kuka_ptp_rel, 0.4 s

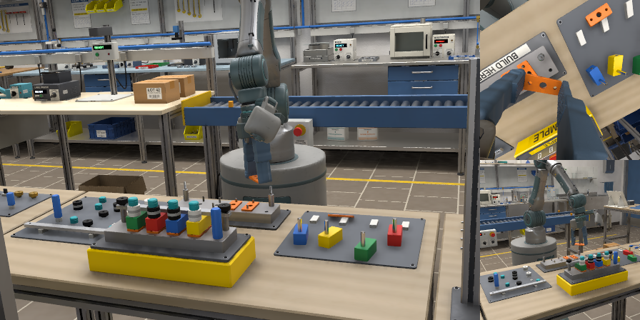R joints -4 14 121 9 37 53, 494 53 117, 13 10 -99, 82 55 16, 58. Torso joints 115. Base. Camera 1765 273 496, -95 -20 -25, -19 98 -6

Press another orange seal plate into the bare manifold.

PTP_REL {A1 10.98, A2 -1.91, A3 4.61, A4 -5.18, A5 -3.93, A6 23.72}
GRIP(48.5)
